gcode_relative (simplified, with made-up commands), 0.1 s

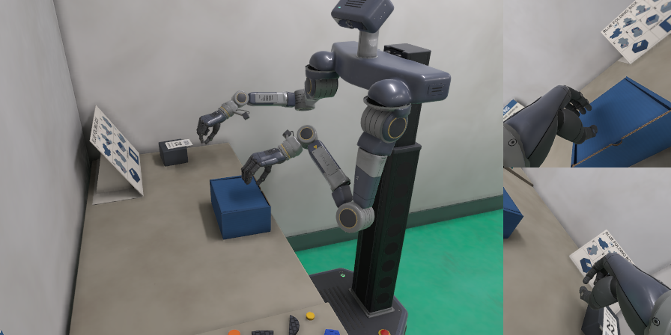R 512 -409 133, 42 1 -91, 83 39 39, 0, tips 16 36 121, 17 57 122, 6 44 72, -9 40 64, -21 39 58. L 415 -15 137, 41 -1 -91, -91 6 -41, 31, tips 15 -24 125, 21 -69 125, 4 -70 125, -12 -70 122, -28 -73 109. Base. Camera 747 1167 816, -24 -86 -46, -96 28 -2

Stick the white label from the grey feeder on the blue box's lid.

T1 G91 G1 X-1.9 Y-22.2 Z-1.6 A1.2 B-3.2 C-1.4 S15.4
T1 M100 (thumb) -0.5 -2.3 0.3
T1 M100 (index) -0.3 2.3 0.5
T2 G91 G1 X0.0 Y0.0 Z0.0 A0.0 B0.0 C0.0 S30.7
